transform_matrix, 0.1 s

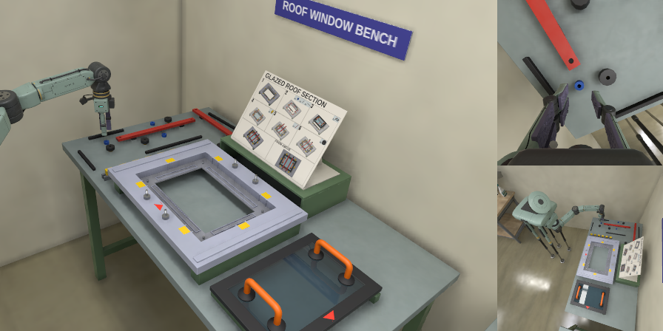R 704 442 74, 0 0 -100, -34 -94 0, 40. Base. Camera 389 -1218 953, 45 72 -53, 87 -48 8
matrix: 0.940 -0.342 -0.002 0.704 -0.342 -0.940 0.000 0.442 -0.002 0.001 -1.000 0.074; gripper: 0.040
base: 0.000 0.000 0.000

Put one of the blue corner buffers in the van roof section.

matrix: 0.940 -0.342 -0.002 0.704 -0.342 -0.940 0.000 0.443 -0.002 0.000 -1.000 0.066
